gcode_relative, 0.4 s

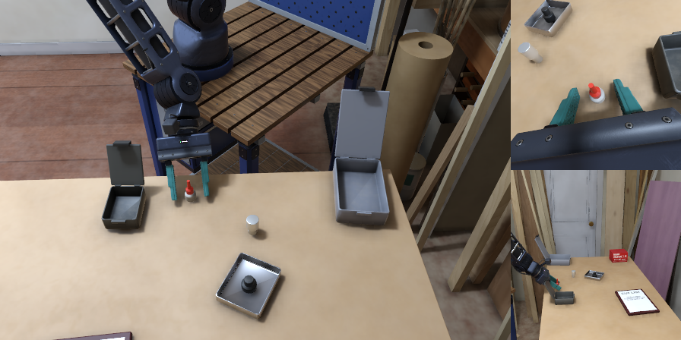R 574 361 20, 46 59 -66, 79 -61 0, 56. Camera 926 868 718, -51 -47 -72, -68 74 0

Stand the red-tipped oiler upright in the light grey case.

G91 G1 X0.0 Y0.0 Z0.0 A0.0 B0.0 C0.0 S19.3
